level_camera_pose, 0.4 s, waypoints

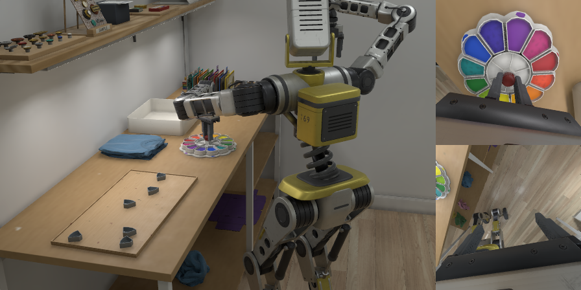R 425 434 2085, 0 100 0, 88 0 47, 110. L -58 757 2063, 0 100 0, -63 0 78, 25. Base. Camera 1588, -1 36 93, 100 2 0
R606609771500600500588500547110 L485689766500600500437500578025 B500500500

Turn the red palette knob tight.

L485690766500600500475500597019
